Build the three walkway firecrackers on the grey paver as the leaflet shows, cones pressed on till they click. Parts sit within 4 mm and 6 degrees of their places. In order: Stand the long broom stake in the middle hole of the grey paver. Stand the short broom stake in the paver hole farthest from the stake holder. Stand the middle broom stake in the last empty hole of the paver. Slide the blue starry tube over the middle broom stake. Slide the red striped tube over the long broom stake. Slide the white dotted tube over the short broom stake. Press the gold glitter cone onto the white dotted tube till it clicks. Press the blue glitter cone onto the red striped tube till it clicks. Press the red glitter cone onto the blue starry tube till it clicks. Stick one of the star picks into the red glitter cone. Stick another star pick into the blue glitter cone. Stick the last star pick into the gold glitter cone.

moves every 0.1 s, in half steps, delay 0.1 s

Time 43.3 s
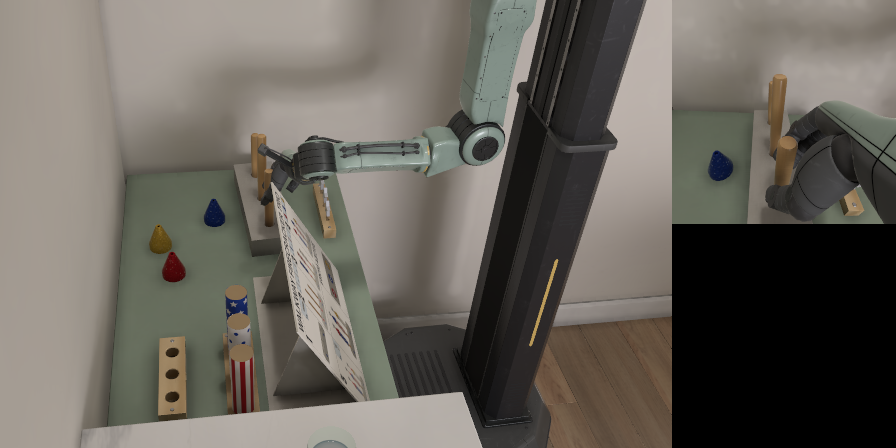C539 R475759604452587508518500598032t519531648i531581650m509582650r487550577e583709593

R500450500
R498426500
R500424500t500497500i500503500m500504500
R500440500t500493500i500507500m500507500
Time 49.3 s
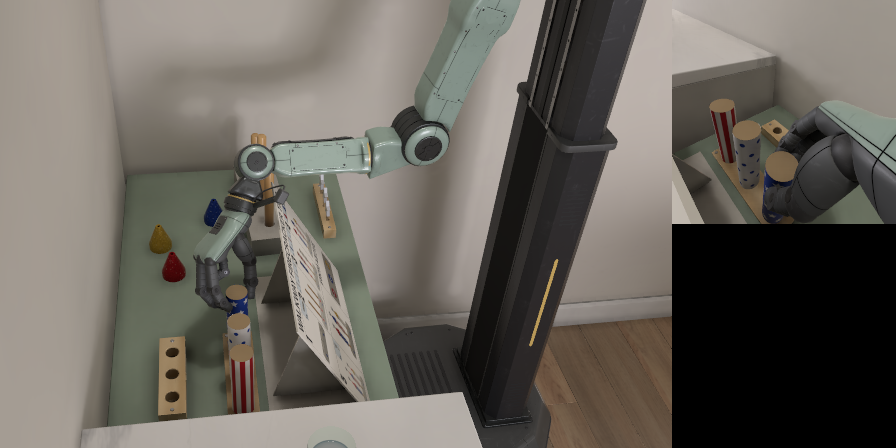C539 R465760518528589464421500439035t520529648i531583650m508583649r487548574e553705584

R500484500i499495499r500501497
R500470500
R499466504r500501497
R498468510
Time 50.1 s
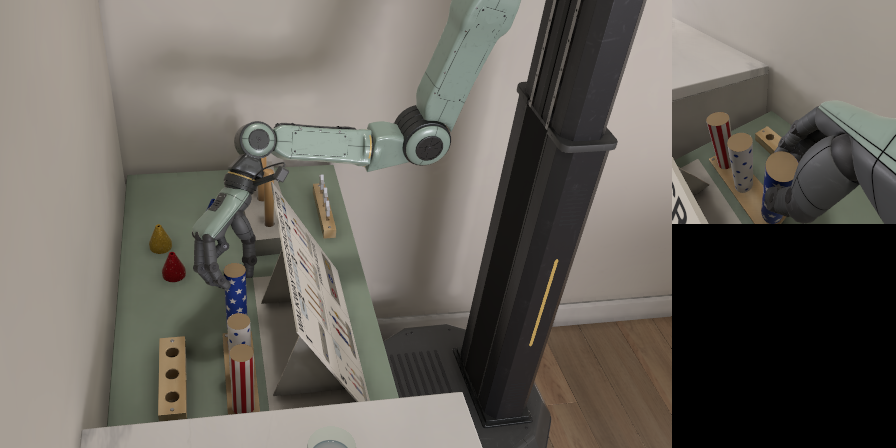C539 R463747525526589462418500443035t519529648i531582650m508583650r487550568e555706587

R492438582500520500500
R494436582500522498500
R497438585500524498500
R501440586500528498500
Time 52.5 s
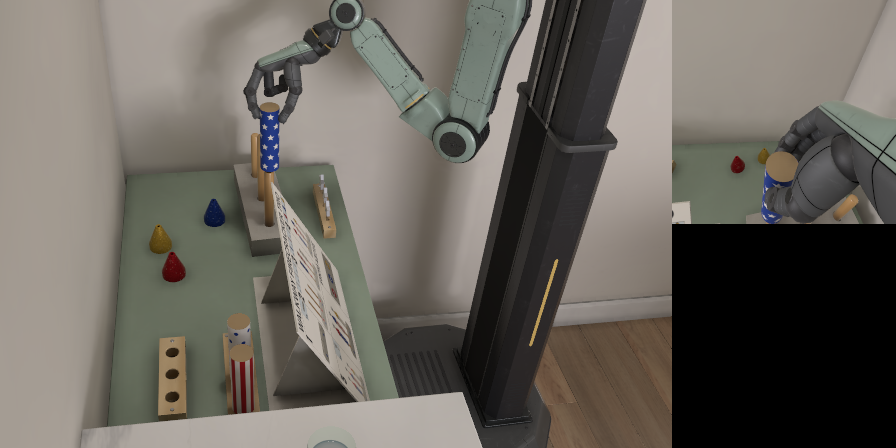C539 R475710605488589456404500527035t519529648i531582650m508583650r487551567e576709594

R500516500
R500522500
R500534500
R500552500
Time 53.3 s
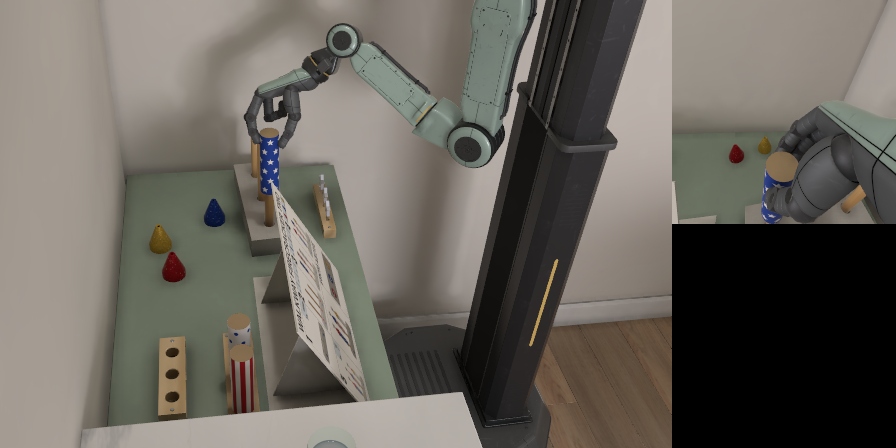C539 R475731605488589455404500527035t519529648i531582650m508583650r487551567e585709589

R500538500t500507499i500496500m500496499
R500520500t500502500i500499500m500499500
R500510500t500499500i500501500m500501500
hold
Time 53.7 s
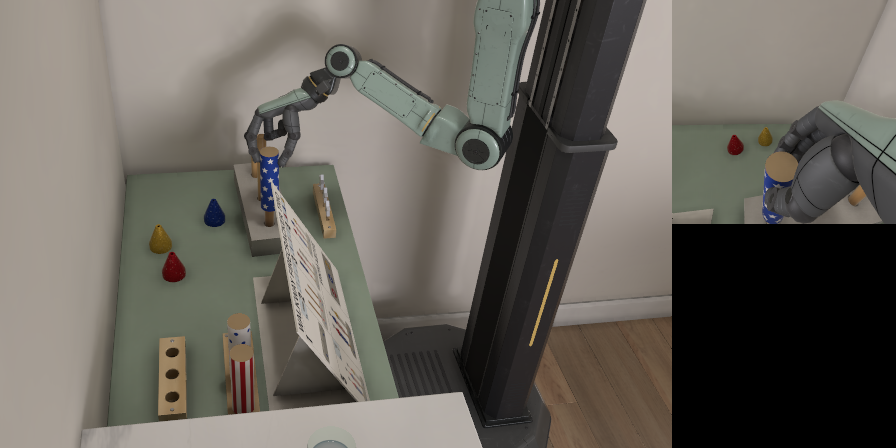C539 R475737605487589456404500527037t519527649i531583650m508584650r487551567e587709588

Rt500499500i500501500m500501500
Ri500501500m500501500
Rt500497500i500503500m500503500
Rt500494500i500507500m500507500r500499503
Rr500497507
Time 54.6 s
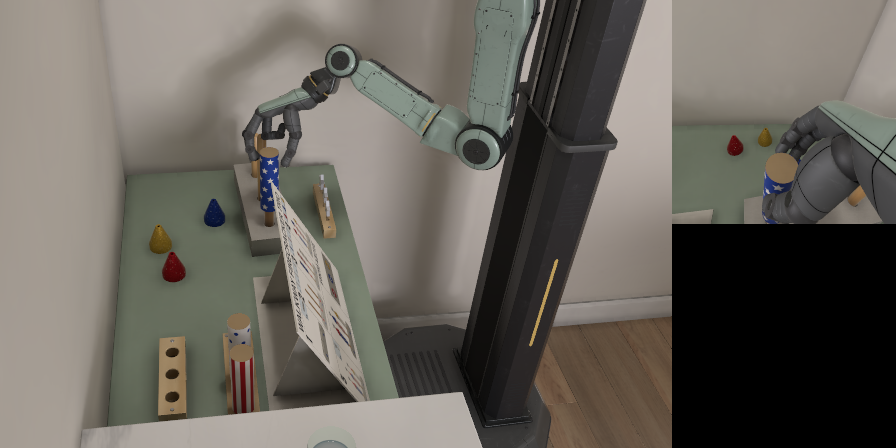C539 R475733605487589456404500527051t519521648i531591650m508592650r487549577e586709589

R498460498r500500502
R489468484500498500500r500500501
R475478467500496500500
R461486446500492500500
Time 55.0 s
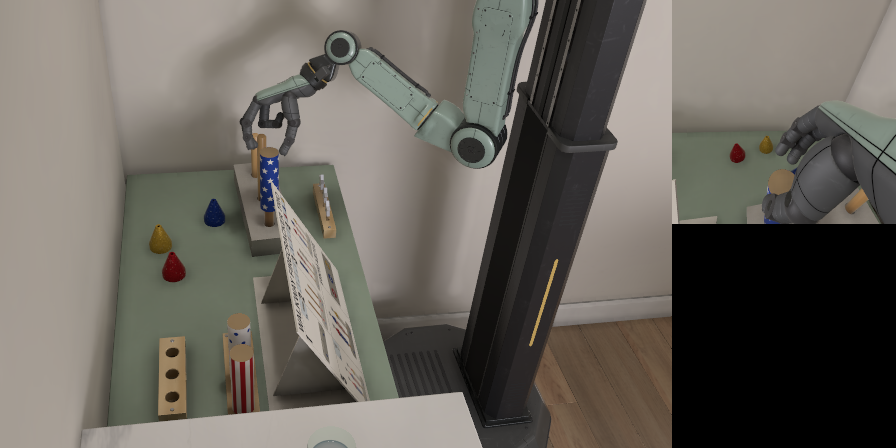C539 R472726601488589456403500526052t519520648i531592650m508592650r487549579e583709590

R452490425500486500500
R451490410500482500500
R455494401500478500500
R464498396502474500500
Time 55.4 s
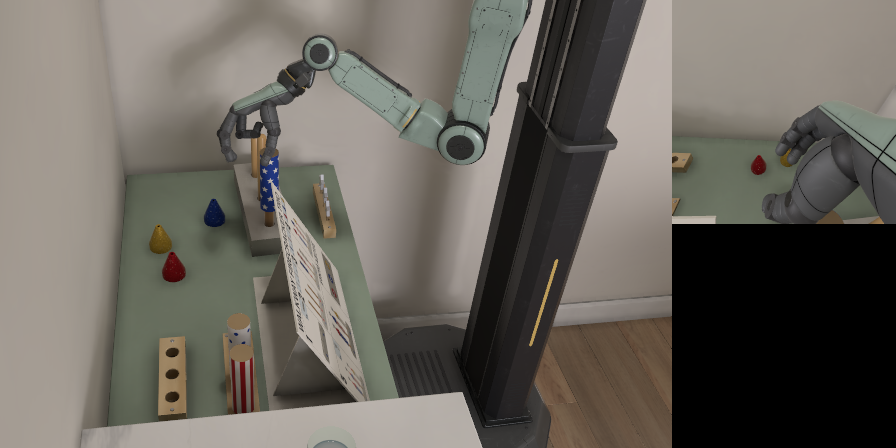C539 R462725579496589456401500510052t519520648i531592650m508592650r487549579e574709593

R472502394502472502500
R482506393500472502500
R491512393500470500500
R497516392502470500500
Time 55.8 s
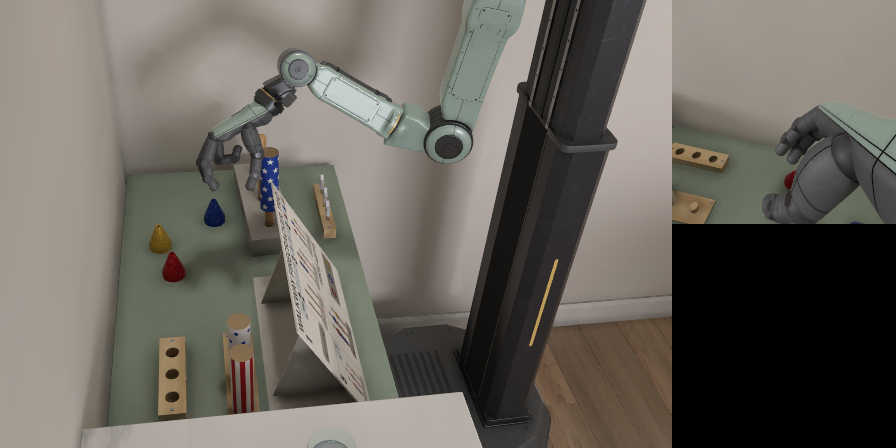C539 R459726558504590457400500491052t519520648i531592650m508592650r487549579e566708592

R503520393502470502500
R509522394500470502500
R513524393500472500500
R515526395500474500500
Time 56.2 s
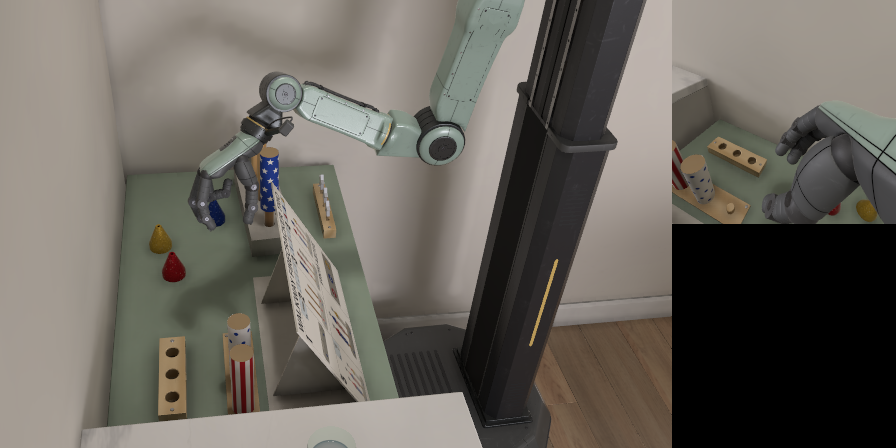C539 R461732532514591461406501467052t519520648i531592650m508592650r487549579e561707588

R517530395500474502500
R517530395500476502500
R518532396500478502500
R516534397500480502500
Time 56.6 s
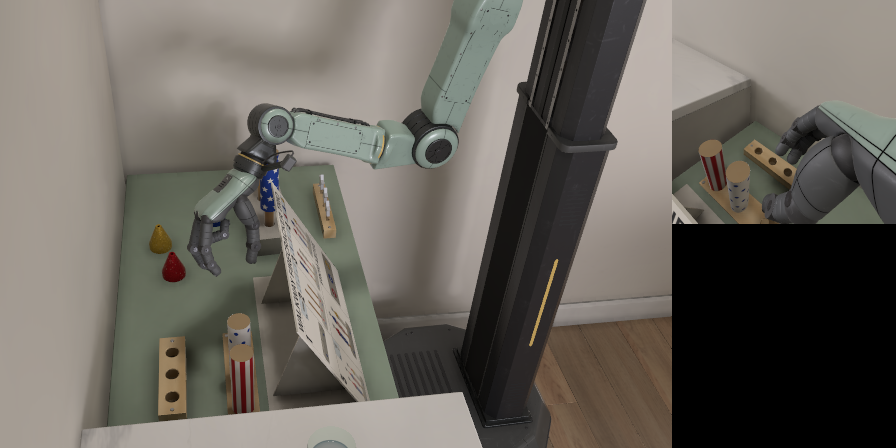C539 R465737512520591464412500452052t519520648i531592650m508592650r487549579e556706582

R516536399500482502500
R513534401500484502500
R512536407500486500500
R509532424498490500500
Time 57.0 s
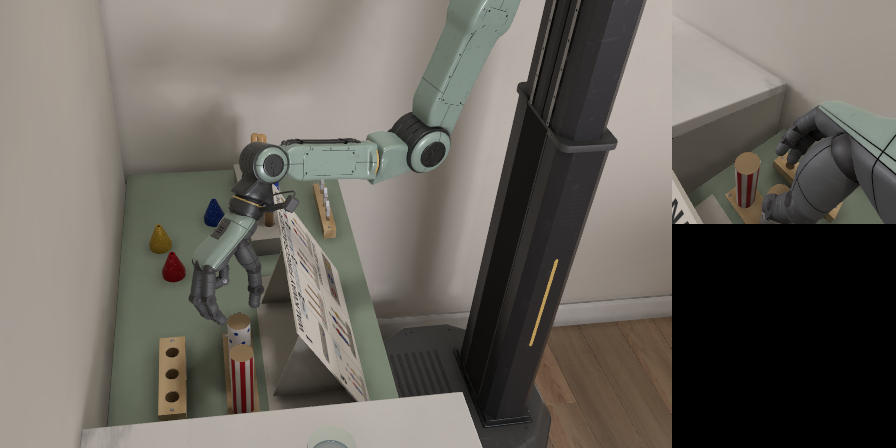C539 R469746488524592468420501440052t519520648i531592650m508592650r487549579e550703574

R505526446498494502500
R503516470
R502506490
hold
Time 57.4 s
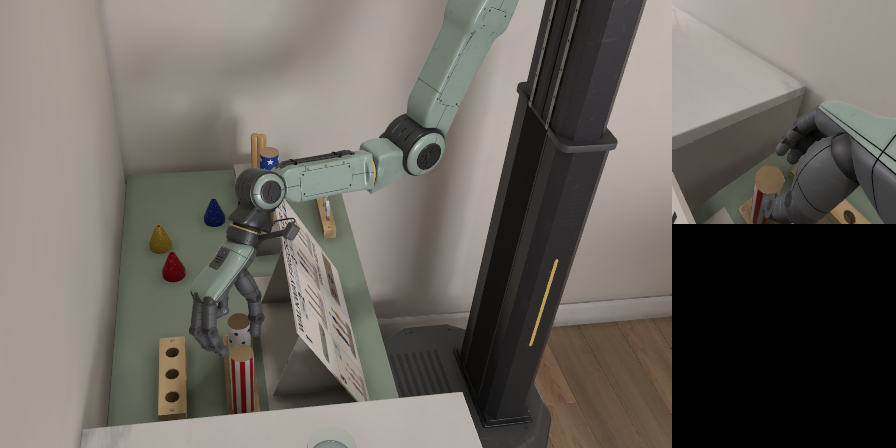C539 R469749482524592468421500439052t519520648i531592650m508592650r487549579e548702570

hold
R500504500500498500500
R505512495
R510520490t500502500i500498500m500498500
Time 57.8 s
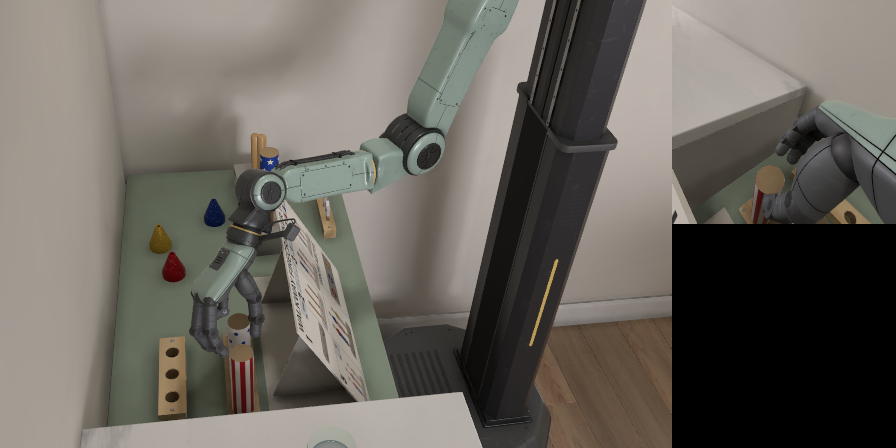C539 R470750482525592468421500438052t519520648i531592650m508592650r487549579e548702570

R510534490t500505500i500495500m500495500
R507544495i500495500m500495500
R502538498t500504500i500495500m500495500
R500526500t500504500i500495500m500495500
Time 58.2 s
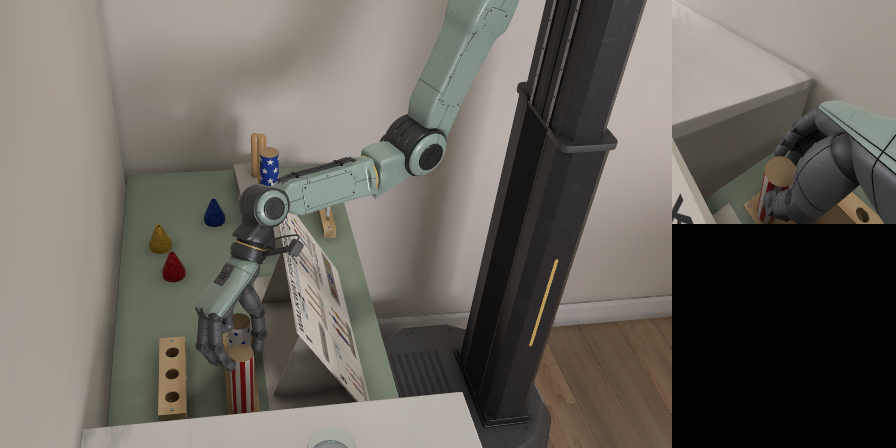C539 R471759480525592468422500438041t519525649i531585650m508585650r487549579e548702570

R500512500i500495500m500495500
Rt500504500i500495500m500494500
Rt500501500i500499500m500499500
Rt501505499i499499499m500499499r500500499
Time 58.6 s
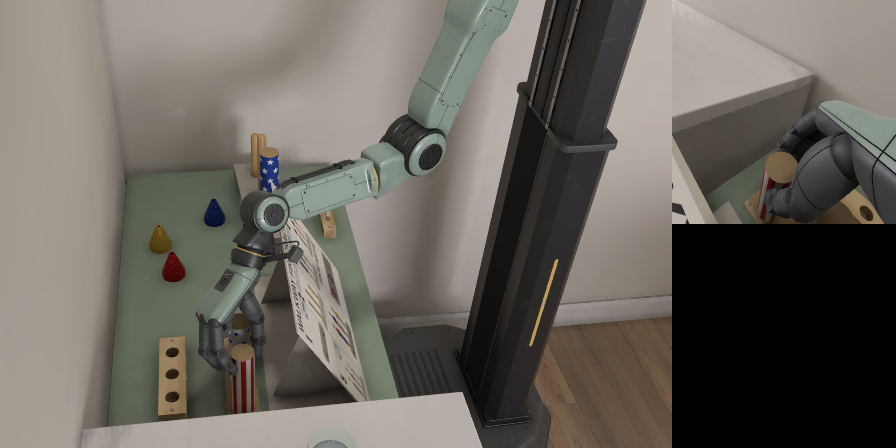C539 R471760480524592468421499438037t519526649i531582650m508582651r487549579e548702570

Rt501509498i499497499m500497498r500500496
Rt501510498i499495499m500495498
Rr500500496
Rt500509499i500494499m500495499r500500497
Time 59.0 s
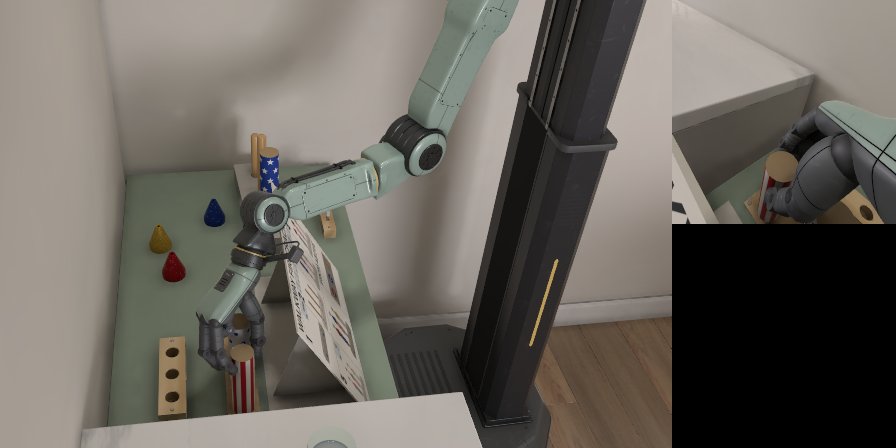C539 R471760480525592468421500438035t520528648i531582650m508582650r487549575e548702570

R500496500r500500497
R500482500t500510498r500501497
R498470500
R494466499i499496499r500501497
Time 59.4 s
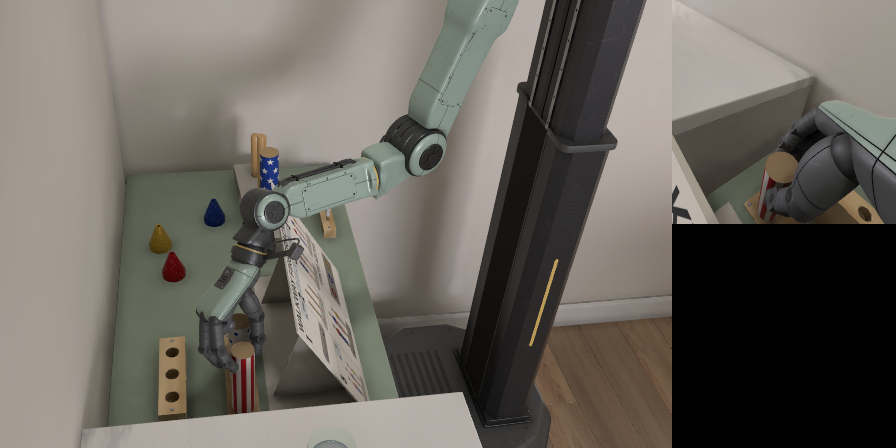C539 R471755480524592468421500438035t519528649i531582650m508582650r487550571e549702570

R486468501
R464462506500498500500t501510498r500501497
R443456514
R430446528
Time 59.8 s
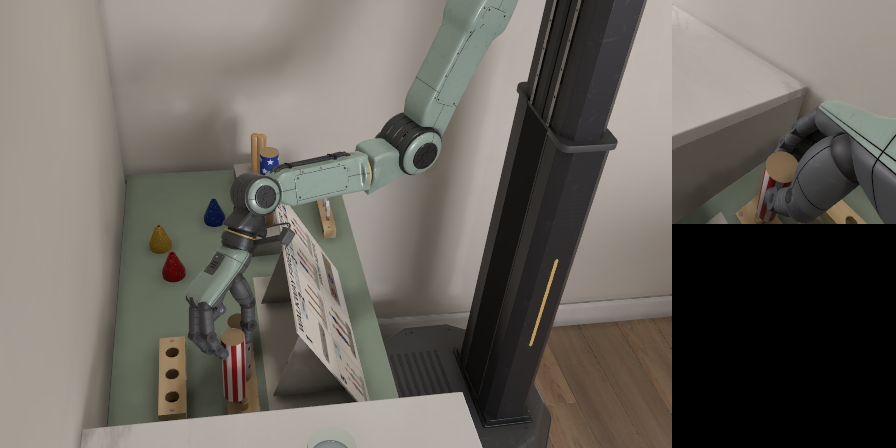C539 R462746482525592468422500438035t519528648i531582650m508582650r487551568e543699568

R426438542500502500500
R433434557500506500500
R443434567500510500500
R456438577500514500500
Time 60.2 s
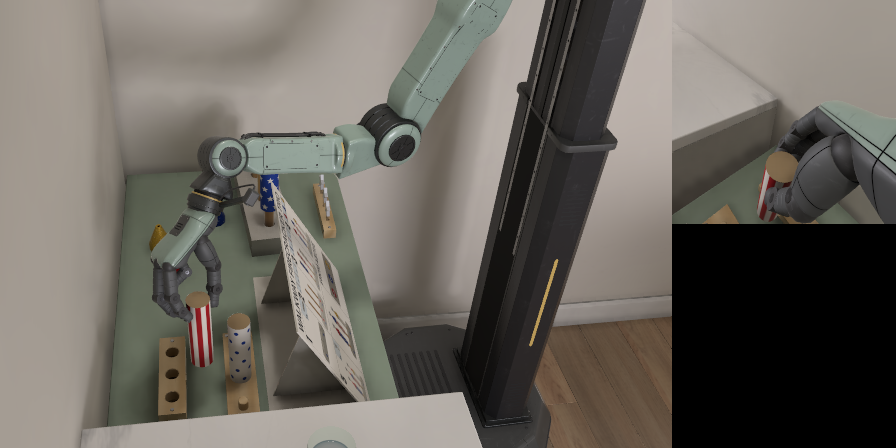C539 R449734493523592467419499441035t519528648i531582650m508582650r487551568e534696570

R463440583500516500500
R472444589502518500500
R480446592502520498500
R489450596500522498500
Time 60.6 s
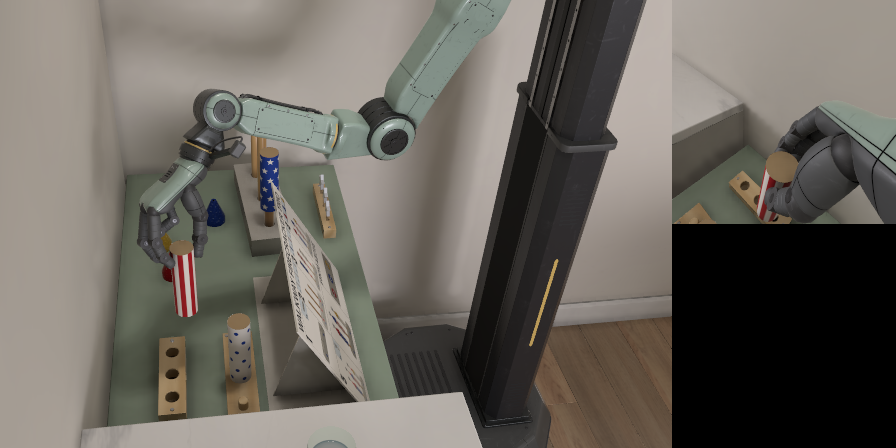C539 R441719515518592464411499455035t519528648i531582650m508582650r487551568e534697577

R495452599500524500500
R501456600500524500500
R506460603500524498500
R510462603502526498500
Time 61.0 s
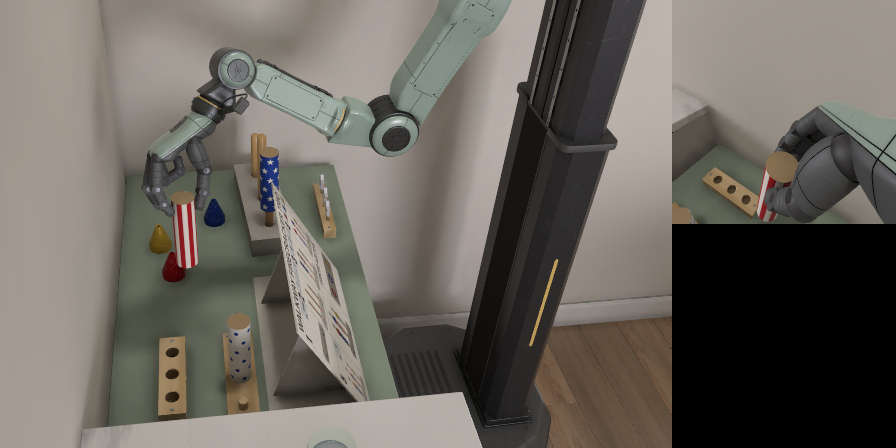C539 R441711535511591461405499470035t519528648i531582650m508582650r487551568e538700584

R514464602502526498500
R518468603500526498500
R522472603500528498500
R524472604500528498500
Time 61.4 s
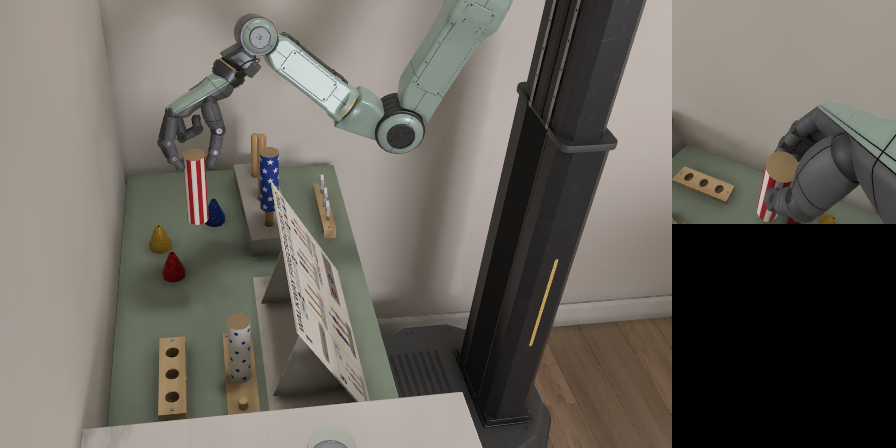C539 R444703558503591459400499491035t519528648i531582650m508582650r487551568e543702590

R528476605502528498500
R530480605502528500500
R533482603500528500500
R535484602500528498500
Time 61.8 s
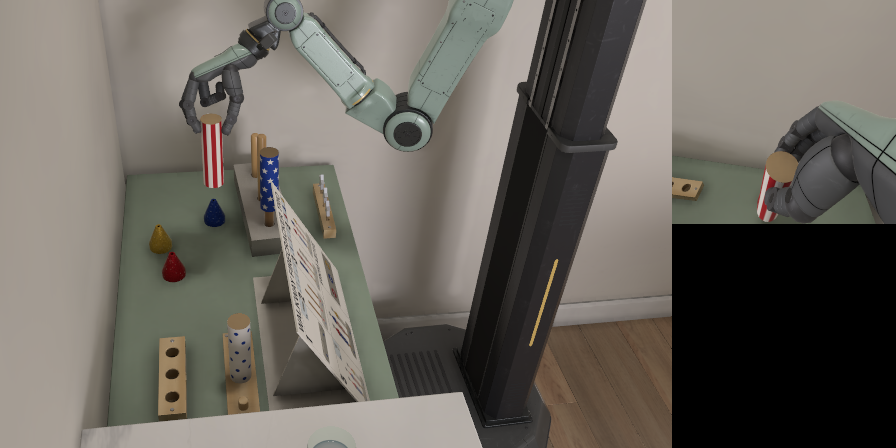C539 R450698581494591459401499513035t519528648i531582650m508582650r487551568e549704596

R537488602500528498500
R539492602500528498500
R541496603502530498500
R543502601502530498500
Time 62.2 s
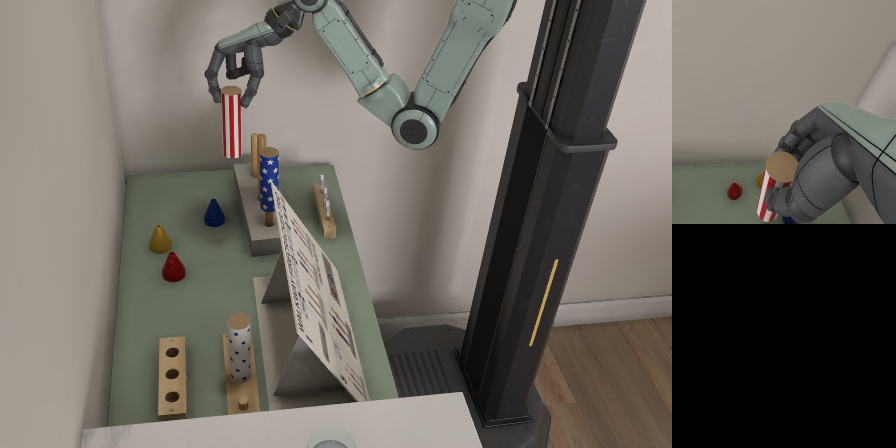C539 R458696604486591461406500534035t519528648i531582650m508582650r487551568e555706600

R543508599500528498500
R543514589500524498500
R537518578502522500500
R528520558502518500500
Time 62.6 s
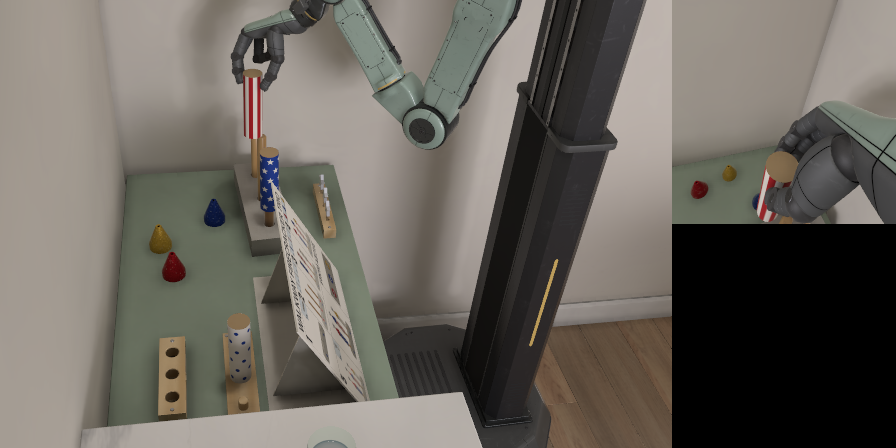C539 R468699626478591465415500553035t519528648i531582650m508582650r487551568e562707602

R520520536502510498500
R509514516502504498500
hold
hold
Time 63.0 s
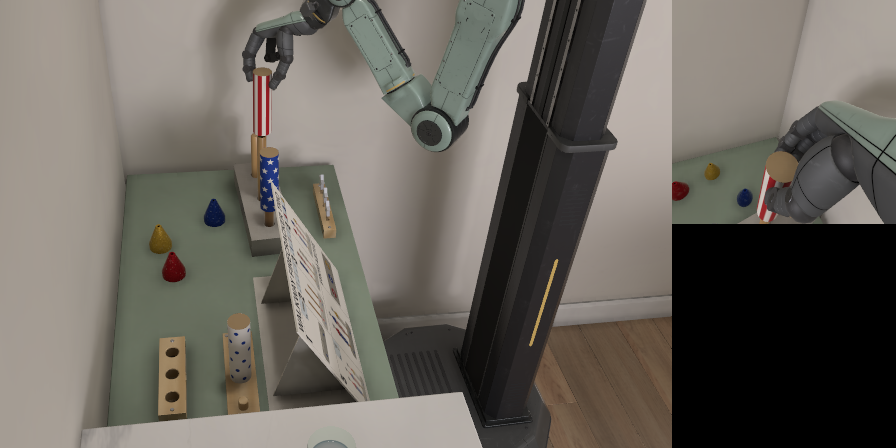C539 R470701629477591466417500556035t519528648i531582650m508582650r487551568e565708601

hold
R500504502
R498510502
R498512502
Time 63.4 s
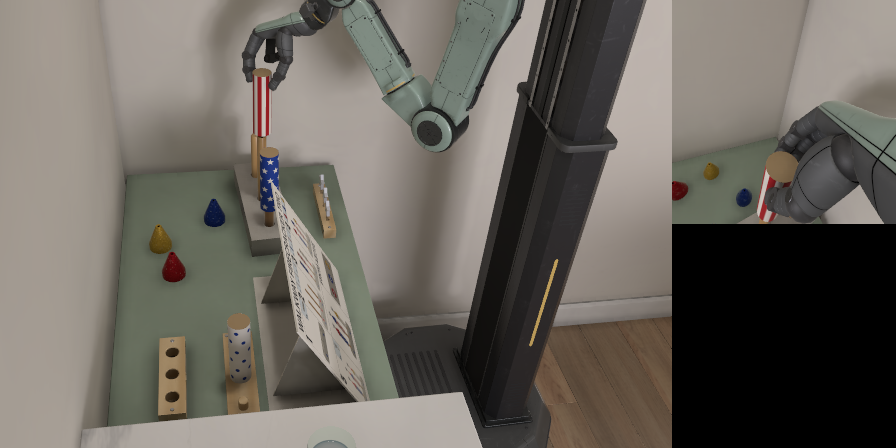C539 R469702629477591467417500556035t519528648i531582650m508582650r487551568e565708601

R500514500
R500524500
R500534500
R500550498
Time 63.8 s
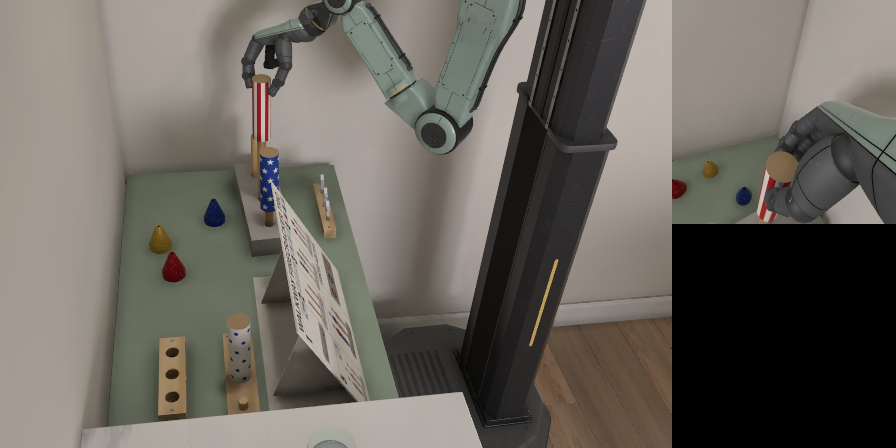C539 R469707629478592466417500555035t519528648i531582650m508582650r487551568e568708599

R500566498
R500578498
R500578498
R500560498
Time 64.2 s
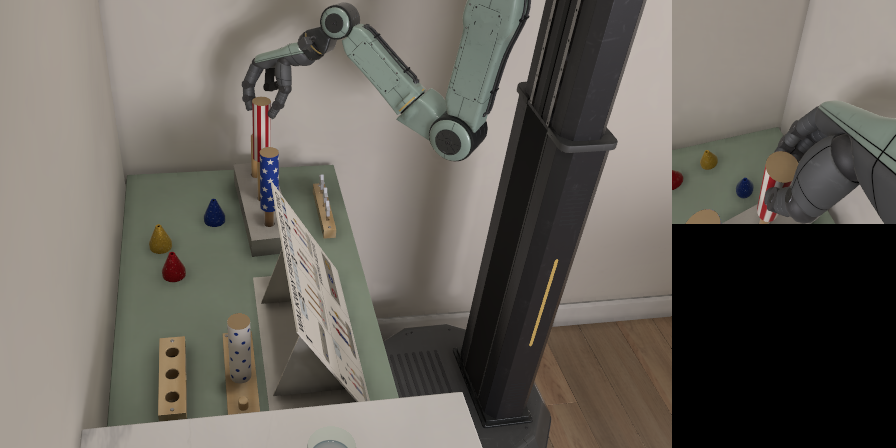C539 R469723629478592466417500555035t519528648i531582650m508582650r487551568e576709594

R500538498t500507499i500496500r500501500
R500520500t500502500i500499500m500499500
R500510500t500499500i500501500m500501500r500499500
Rr500499500
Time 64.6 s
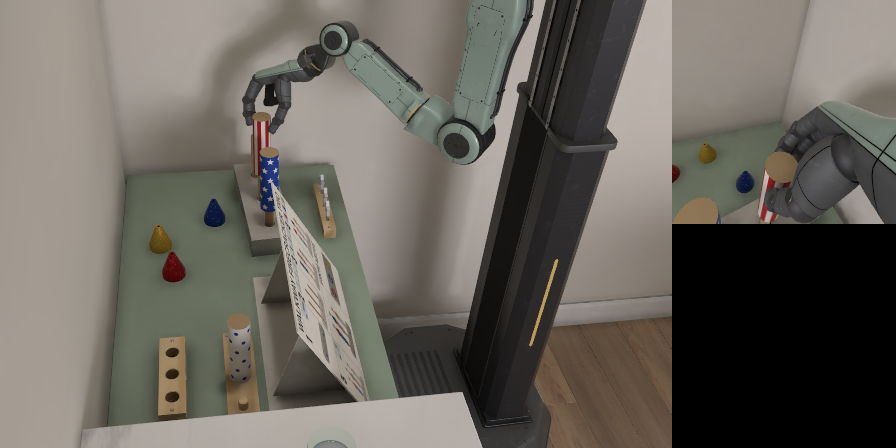C539 R469729629477591466417500556037t519527649i531583650m508583650r487551568e578709593

Ri500501500m500501500
Rt500499500i500501500m500501500
Rt500497500i500503500m500503500
Rt500493500i500507500m500508500r500499503
Ri500507500r500499506
Rt500497500r500498509
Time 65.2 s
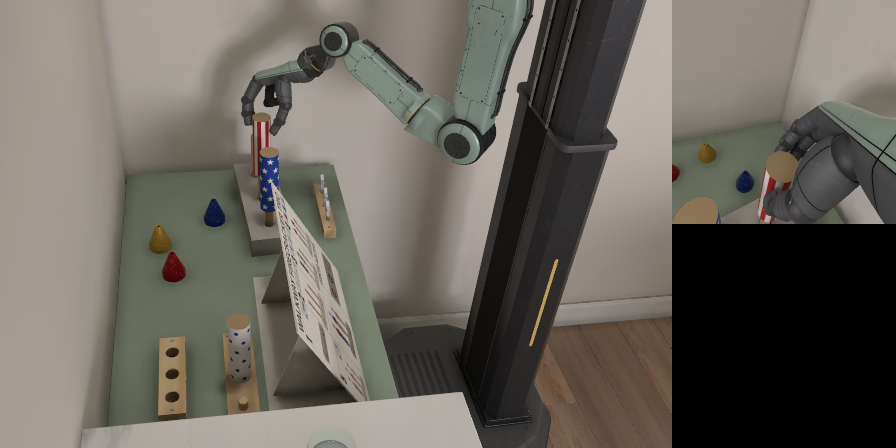C539 R469729629477592467417500556051t519520649i531591650m509591650r487549572e578709593

R500486500r500499507
R500468500r500499505
R498458500r500500503
R498458498
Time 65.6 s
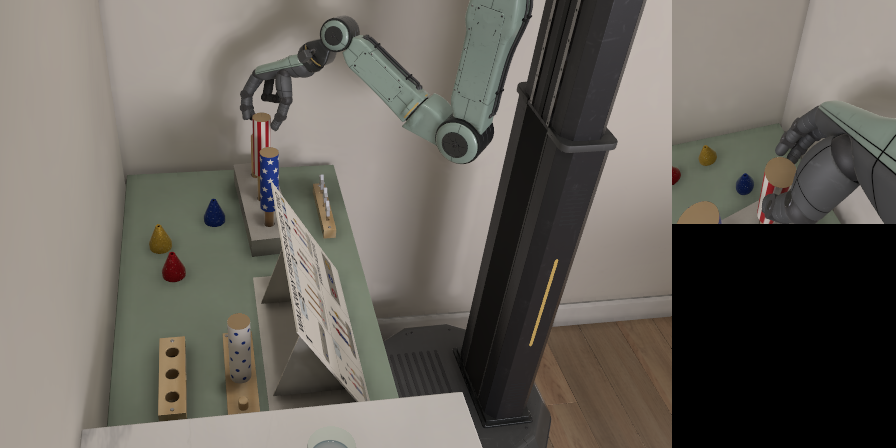C539 R469724629477592467417500556052t519520649i531591650m509592650r487548579e576709594

R494468487498498500500
R487482471498492500500
R477490449500486500500
R471492432500480502500
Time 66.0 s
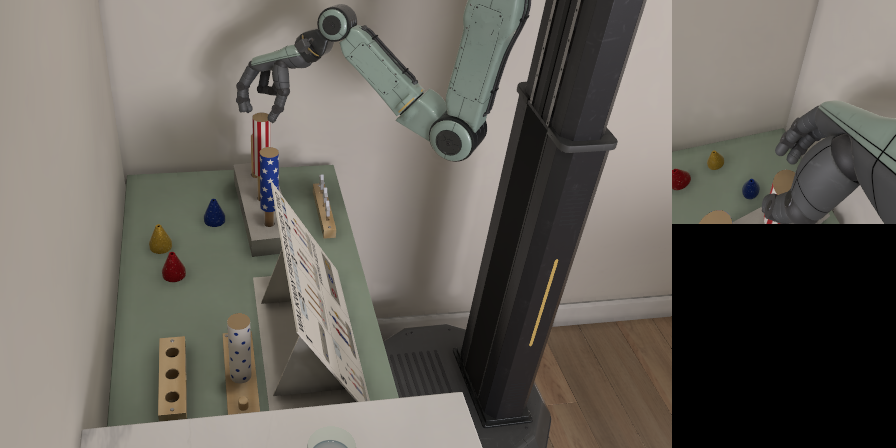C539 R466719622479591465414500551052t519520649i531591650m509592650r487548579e573709595

R470496416498474502500
R470500405498470500500
R473506400498466500500
R479514399498466502500
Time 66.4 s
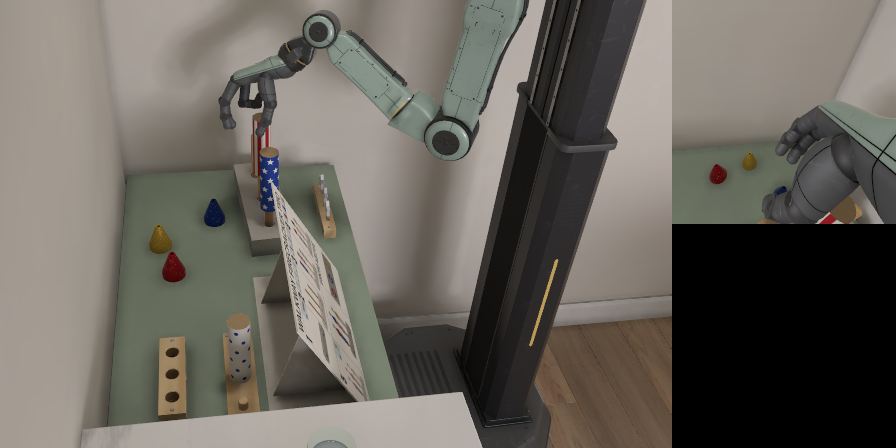C539 R460719602488591461405500531052t519520649i531591650m509592650r487548579e570709595

R483518400496464501500
R488522398496464501500
R491524399496464501500
R495528400496464501500
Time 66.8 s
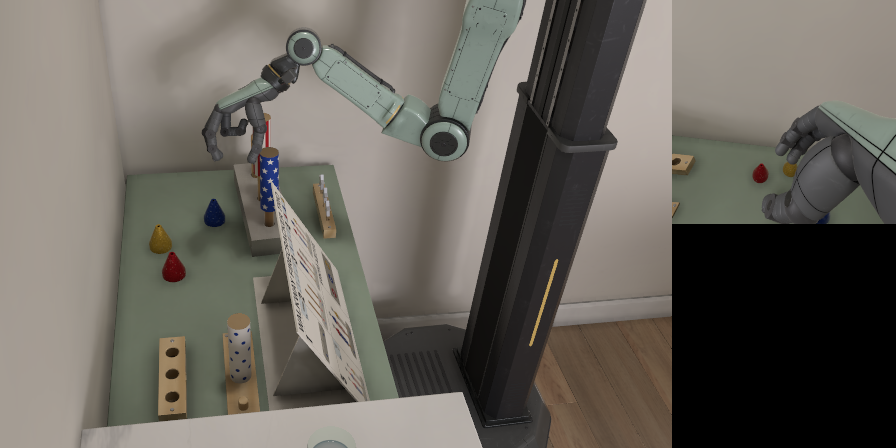C539 R458723579499590457400500504052t519520649i531591650m509592650r487548579e567708594

R499532400498464500500
R504534399498466500500
R505534401496468501500
R507534402496468501500
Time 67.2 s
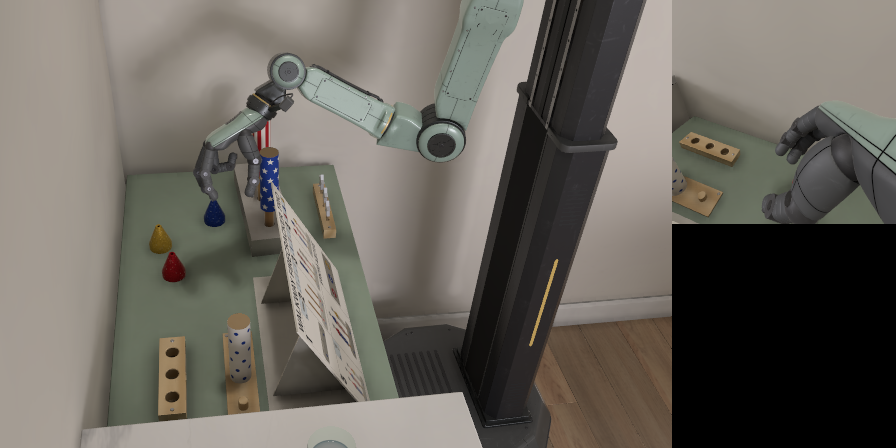C539 R459731557510590457403500477052t519520649i531591650m509592650r487548579e563708592

R509534402498470500500
R511536402498472500500
R511536402496472499500
R512536400496474499500
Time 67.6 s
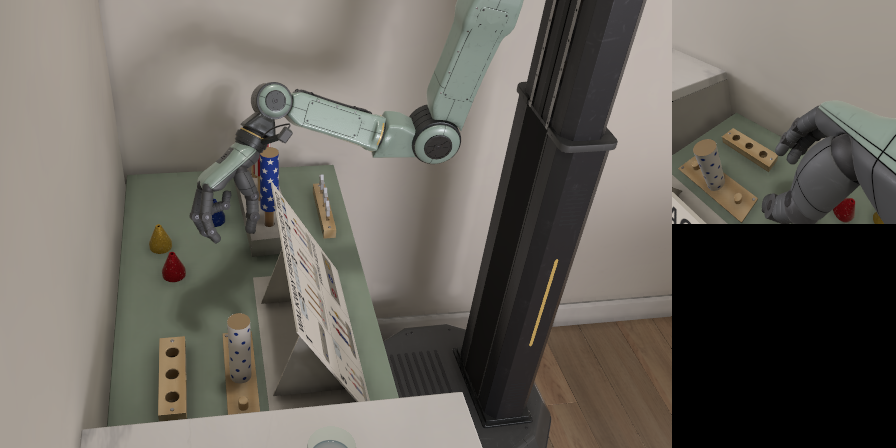C539 R462738535520589460410501456052t519520649i531591650m509592650r487548579e559707588

R512532400498478502500
R513532401498480502500
R511530404498484500500
R508528410498486500500
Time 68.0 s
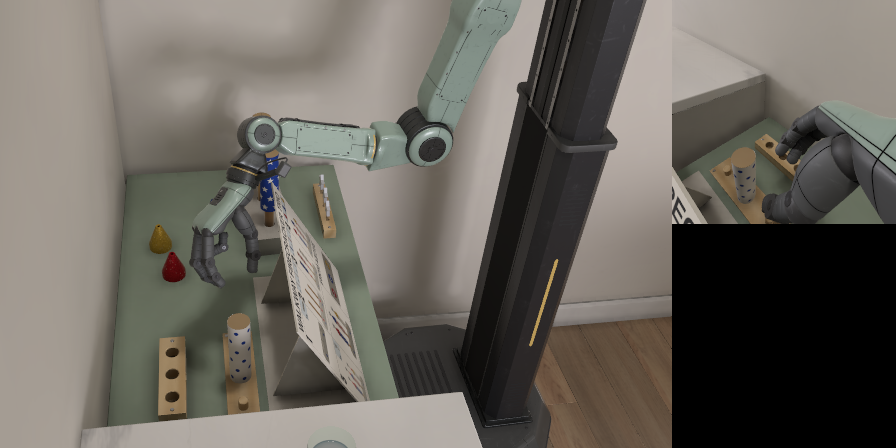C539 R465745513527589463418501442052t519520649i531591650m509592650r487548579e553705583

R505522428498490502500
R501516449
R501510472500500500500
hold
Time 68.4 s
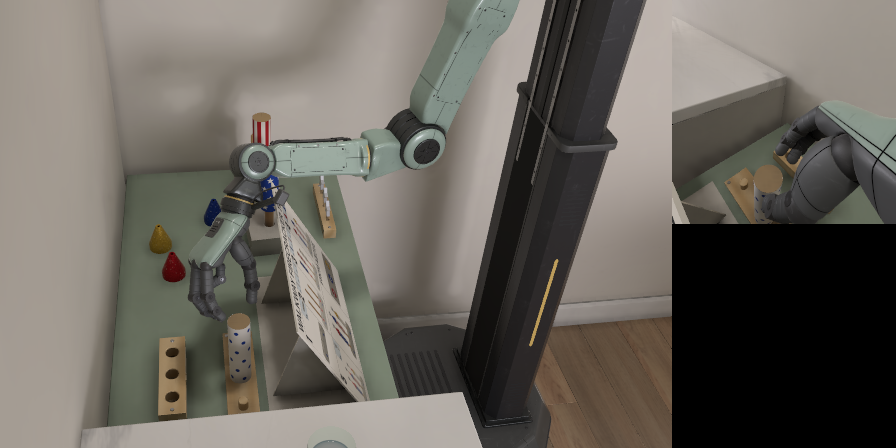C539 R466749501529589464421501438052t519520649i531591650m509592650r487548579e549704578

hold
hold
hold
R505510493
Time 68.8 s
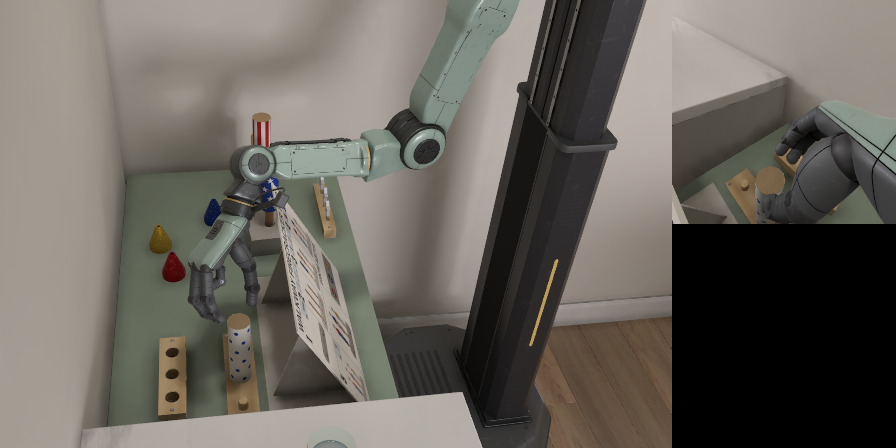C539 R466749501528589464421500439052t519520649i531591650m509592650r487548579e550704579

R510522488t500502500i500497500m500497500
R510536490t500505500i500494500m500494500
R507544493
R505538497t500505500i500494500m500494500
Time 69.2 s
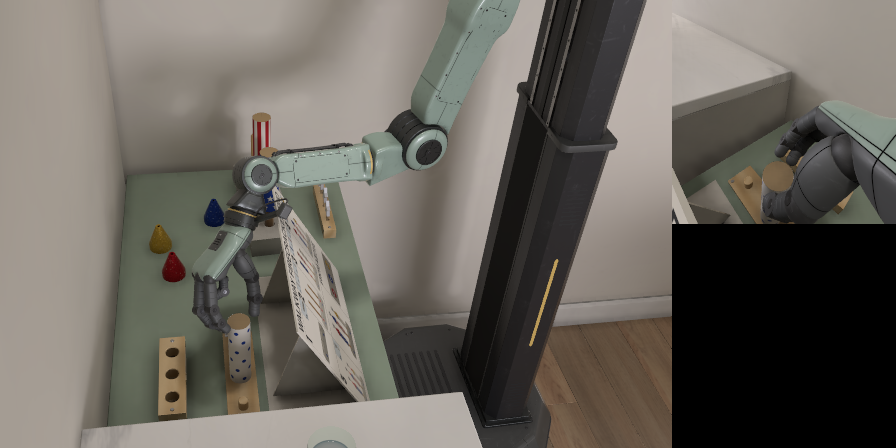C539 R468756499529589464421500439043t519524649i531586650m508587650r487548579e551704578

R502524500t500504500i500494500m500494500
R500512500t500504500i500494500m500494500
Rt500499500i500494500m500499500
Rt500503499i499498499m500498499
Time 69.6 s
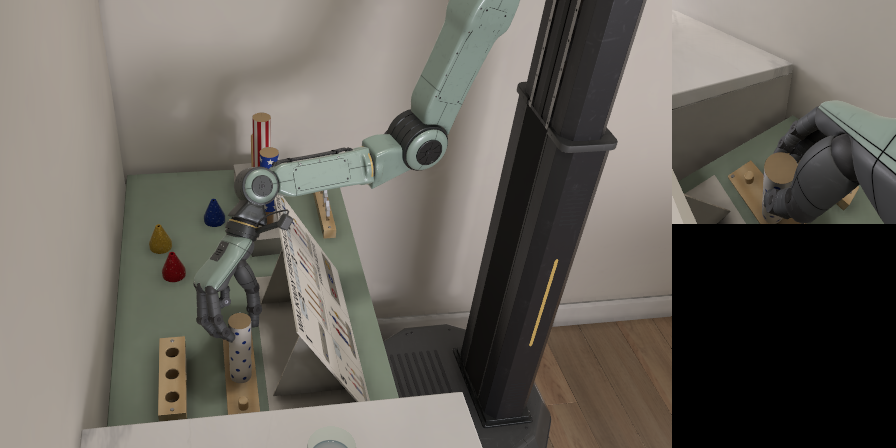C539 R468759499528589464421500439037t519525649i531581651m509582651r487548579e550704578

Rt501508499i499498499m499497499r500500498
Rt501513498i499497499m499495498r500500496
Rt501511498
Rt500511498i499494499m500494498r500500496
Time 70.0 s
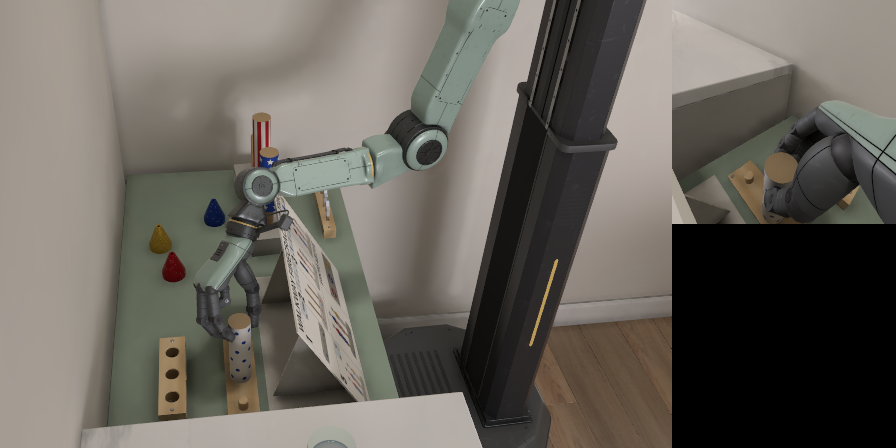C539 R468760499528589464421500439035t520528649i531581650m508582650r487548576e551704578

Rr500500497
R500498500r500500497
R500484500r500501497
R500470502
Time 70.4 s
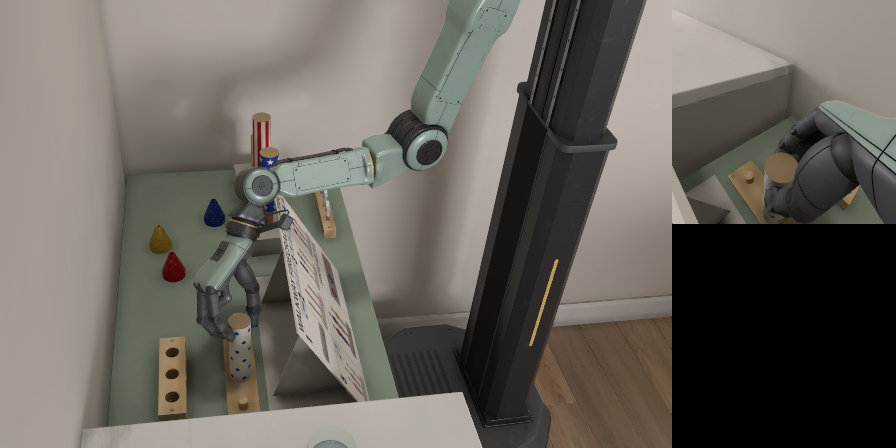C539 R468757499528589464421500439035t519527649i530581650m508582650r487549572e551704578

R499468506r500501497
R496474513500504500500
R487480530500510500500r500501497
R479482551500514500500
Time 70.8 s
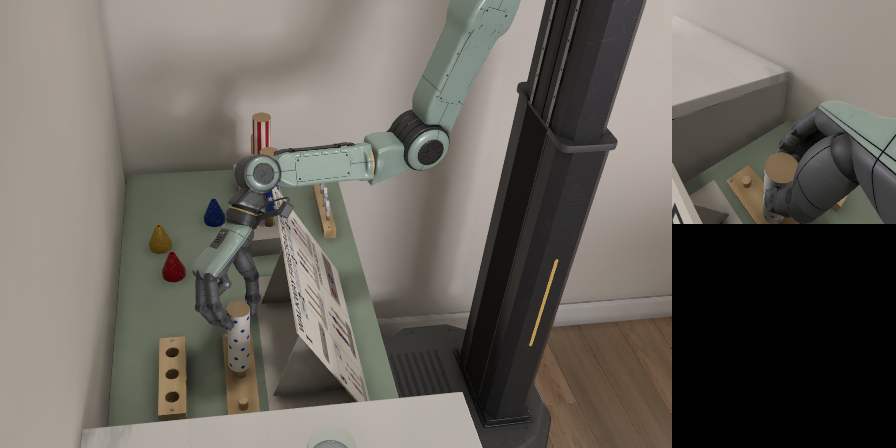C539 R466752504526589462418500443035t519527649i530581650m508582650r487550568e552705580

R473480574500520500500
R470478590500526500500r499501499
R468478598500530500500
R468474600500532500500
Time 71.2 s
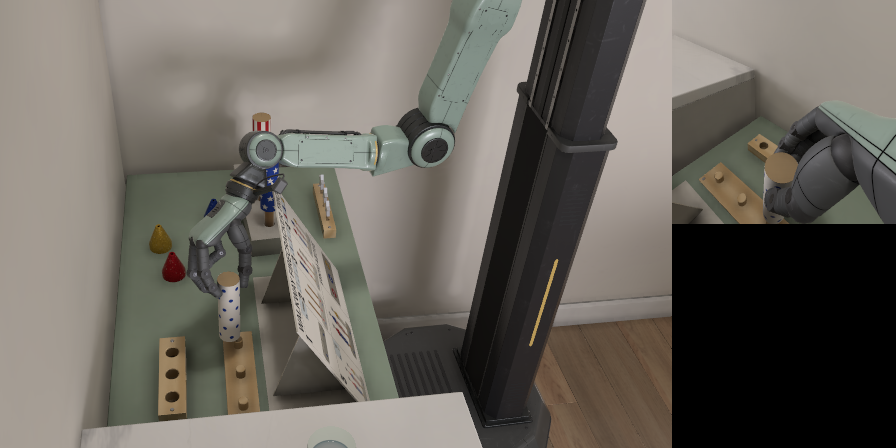C539 R459748521519589458409500458035t519527649i530581650m508582650r486551567e557706585

R470474600500532500500
R470476600500532500500
R472476603502534498500
R476472603502534498500
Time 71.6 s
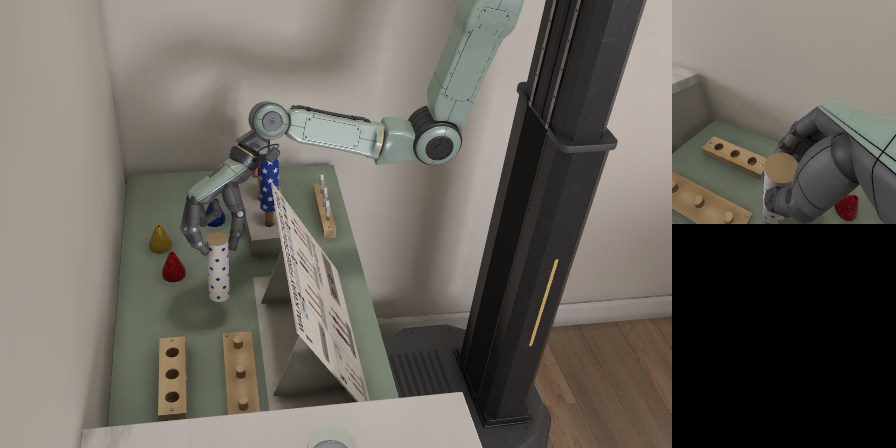C539 R452741546507589454401500486035t519527649i530581650m508582650r486551567e561707589

R478472602502534500500
R480472600500534500500
R484470603500536500500
R486470603502536500500
